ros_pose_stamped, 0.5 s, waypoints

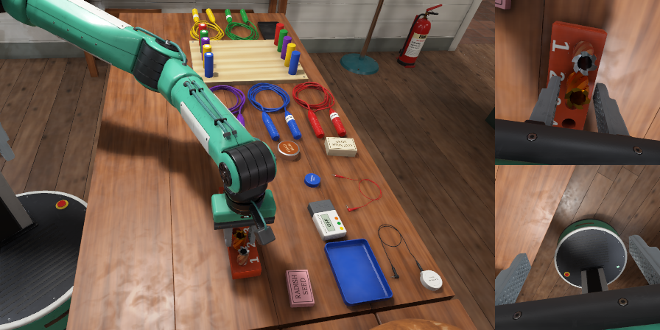R 578 3 337, 0 0 -100, 0 -100 0, 110. L 771 321 59, 0 0 -100, -61 -79 0, 37. Camera 1003 20 658, -43 55 -71, 74 67 8
right_pose: {position: {x: 0.5781, y: 0.0029, z: 0.3372}, orientation: {x: 1.000, y: 0.000, z: -0.001, w: 0.001}}
right_gripper: {position: 0.1100}
left_pose: {position: {x: 0.7711, y: 0.3206, z: 0.0586}, orientation: {x: -0.947, y: 0.321, z: -0.001, w: 0.000}}
left_gripper: {position: 0.0369}

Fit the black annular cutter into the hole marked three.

right_pose: {position: {x: 0.5783, y: 0.0032, z: 0.3370}, orientation: {x: 1.000, y: 0.000, z: -0.001, w: 0.001}}
left_pose: {position: {x: 0.7682, y: 0.3228, z: 0.0786}, orientation: {x: -0.947, y: 0.321, z: -0.002, w: 0.001}}
left_gripper: {position: 0.0523}
